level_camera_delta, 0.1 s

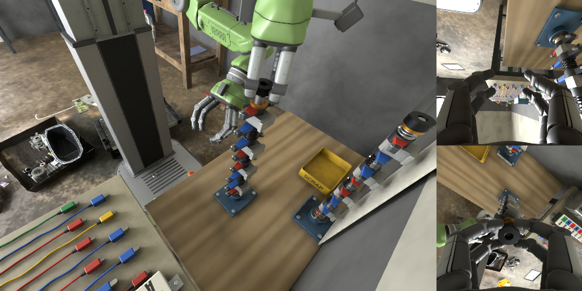R 84 191 292, -1 100 0, -22 -1 -97, 14, tips 19 -15 130, 18 14 131, -18 14 130, -18 -15 131. L -7 395 396, -45 74 -50, 74 0 -67, 50, tips 19 33 147, 18 -33 147, -18 -33 147, -18 33 147. Base. Camera 1285, 4 75 66, 100 -5 0

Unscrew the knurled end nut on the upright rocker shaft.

R501500500500444500486t500502498i500494497m500494497r500507496 L500500500500500500499t500500500i500500500m500500500r500500500 B500500500
